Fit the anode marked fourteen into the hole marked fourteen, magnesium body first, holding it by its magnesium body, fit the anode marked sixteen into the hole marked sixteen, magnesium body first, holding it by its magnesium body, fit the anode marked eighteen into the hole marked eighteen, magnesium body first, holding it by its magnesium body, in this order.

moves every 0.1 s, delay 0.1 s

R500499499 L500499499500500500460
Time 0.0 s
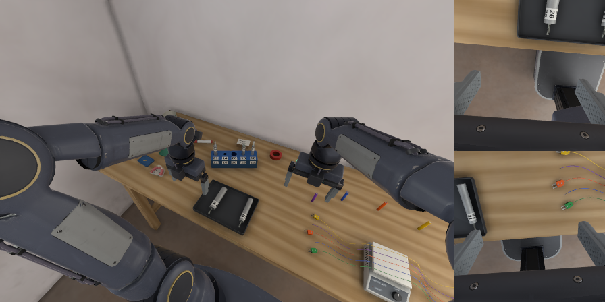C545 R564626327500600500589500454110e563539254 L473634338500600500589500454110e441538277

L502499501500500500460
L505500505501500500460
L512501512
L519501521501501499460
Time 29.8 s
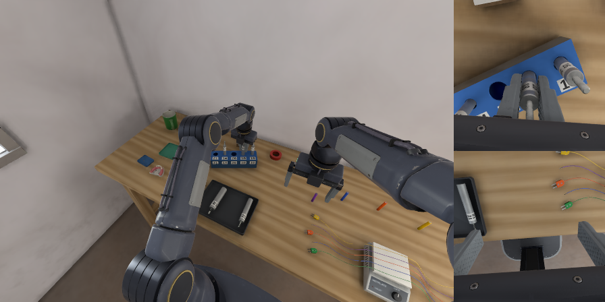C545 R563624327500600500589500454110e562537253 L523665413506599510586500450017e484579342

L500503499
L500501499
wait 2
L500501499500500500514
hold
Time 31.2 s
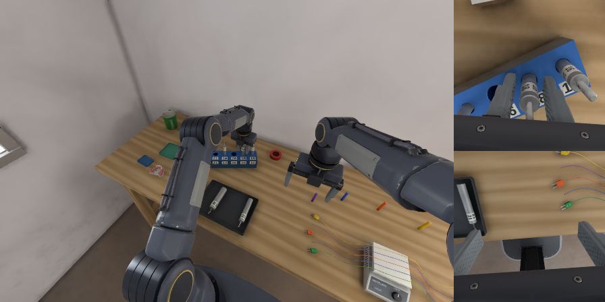C545 R563624327500600500589500454110e562537253 L523667413506599510586500450031e485580343

L499485497
L499477497
L498469495
L497463492
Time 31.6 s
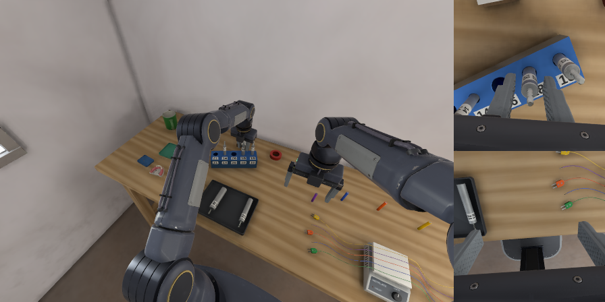C545 R563624327500600500589500454110e562537253 L522660413506599510586500450031e484577341

L493461486
L488462477
L484468470
L482475468500499500500
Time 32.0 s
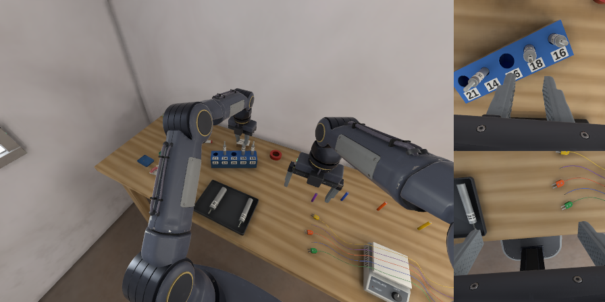C545 R563624327500600500589500454110e562537253 L519644406506599511586500450031e479565335

L483481471
L487486477
L491489483
L494493488
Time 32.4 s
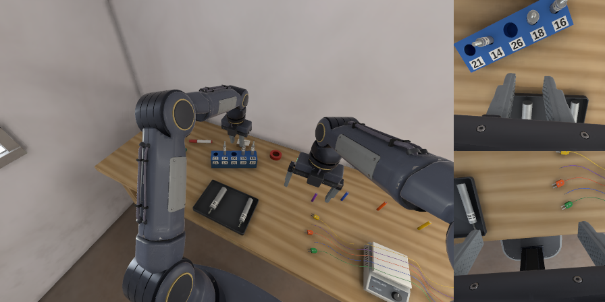C545 R563624327500600500589500454110e562537254 L512637395506599511587500451031e472553325

L496496493
hold
hold
hold
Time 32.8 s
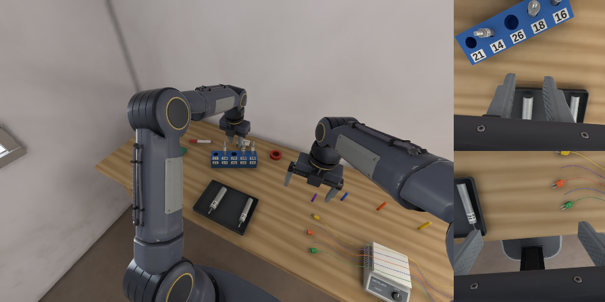C545 R563624327500600500589500454110e562537254 L511636393506599511587500450031e470551323

hold
hold
hold
hold
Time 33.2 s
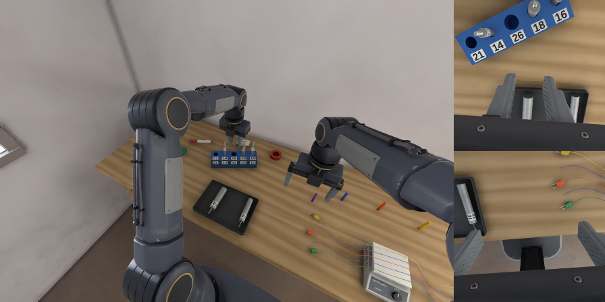C545 R563624327500600500589500454110e562537254 L511636393506599510587500450031e470551323

hold
hold
hold
hold
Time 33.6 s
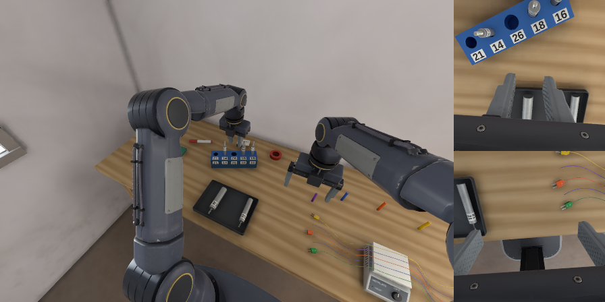C545 R563624327500600500589500454110e562537254 L511636393506599510587500450031e470551323

done
